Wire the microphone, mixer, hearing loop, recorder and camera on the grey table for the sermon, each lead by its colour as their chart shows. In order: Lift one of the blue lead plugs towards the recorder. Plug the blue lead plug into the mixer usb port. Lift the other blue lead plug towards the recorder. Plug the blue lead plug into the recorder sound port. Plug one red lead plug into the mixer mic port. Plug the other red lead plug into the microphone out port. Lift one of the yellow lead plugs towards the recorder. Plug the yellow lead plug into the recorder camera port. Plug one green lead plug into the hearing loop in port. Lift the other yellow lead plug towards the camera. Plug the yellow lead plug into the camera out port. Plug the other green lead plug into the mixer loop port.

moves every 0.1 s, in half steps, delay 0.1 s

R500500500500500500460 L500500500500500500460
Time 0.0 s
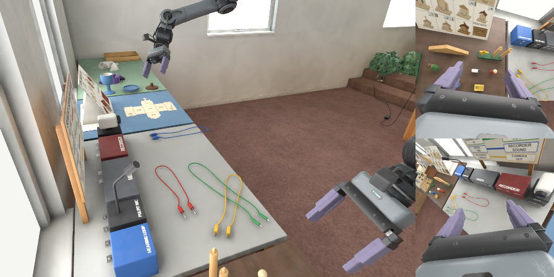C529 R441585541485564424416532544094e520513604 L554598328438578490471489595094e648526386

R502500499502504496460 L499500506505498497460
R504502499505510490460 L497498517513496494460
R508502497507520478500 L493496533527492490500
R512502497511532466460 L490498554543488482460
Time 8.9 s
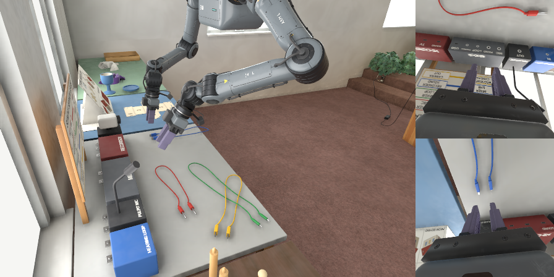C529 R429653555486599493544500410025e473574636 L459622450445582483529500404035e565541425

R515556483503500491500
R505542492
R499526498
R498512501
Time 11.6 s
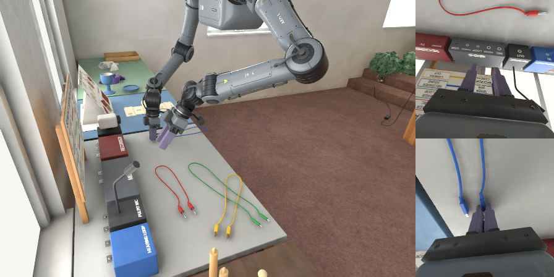C529 R431673551492600496543500410008e468576624 L459622451445582483529500404035e565541425

R499458498e503498512 L483516544517506511500
R496444491496502501500 L477524560521510515500
R494438473484504501500 L470530579528512517500
R492440455472504501500 L468532590532514520500
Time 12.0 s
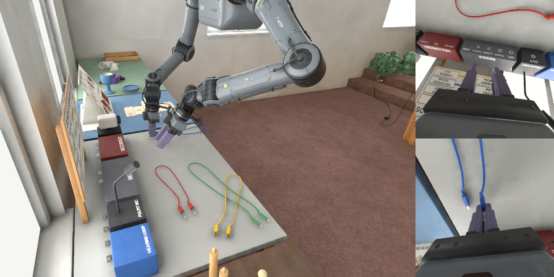C529 R431665550492599494543498410008e470576626 L456625460439579495524513404035e565545428

R486448431460508505500 L465532592533516521500
R480456410447512506500 L465532592533516521500
R479460399439512506500 L466532591533516521500
R477462398438512507500 L468532593533514521500
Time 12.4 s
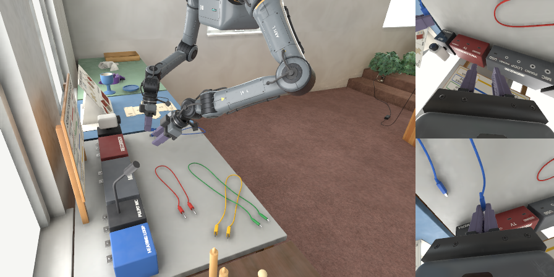C529 R428653535488593467538473411008e473576629 L448633480429567521509539408035e563556437

R478466407442512507500 L468530590533514521500
R481470424451510506500 L466528584530514521500
R488478446463508505500 L467526574525512517500
R491488465476506504500 L466524561518508512500e452532536
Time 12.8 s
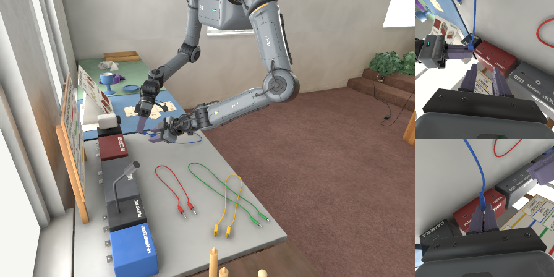C529 R423646518480574436533444424008e477578626 L442639497423550541494558419035e556567448

R496496483 L466522546510506508500
R498498494497500502500 L463520534
L466516525502500499500
L472514519502500499500
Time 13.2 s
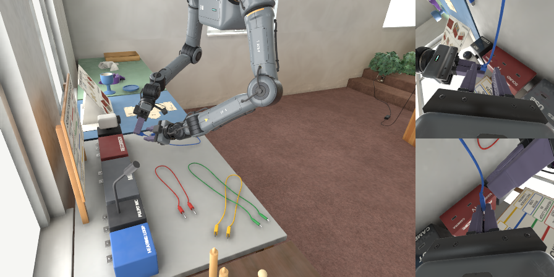C529 R422644511476563426533434433008e479578624 L433644510422537550484566427035e546573456

L480510510
L488506508500500500465
L495504503
L498502501
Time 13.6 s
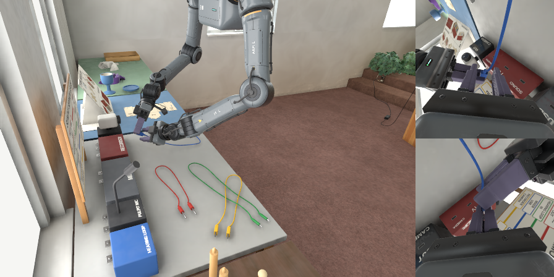C529 R422644511476563426533434433008e479578624 L429646514422537551484567427035e541575459

hold
hold
hold
hold
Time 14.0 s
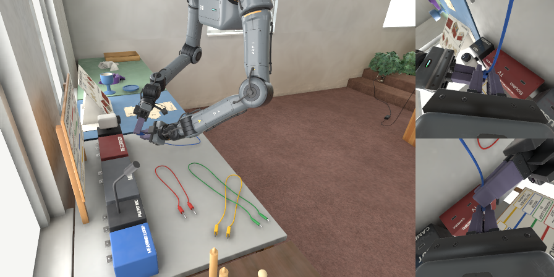C529 R422644511476563426533434433008e479578624 L429647514422537551484567427015e541575459

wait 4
L501500497
hold
hold
hold
R498500501500500500510
hold
hold
hold
R501498502
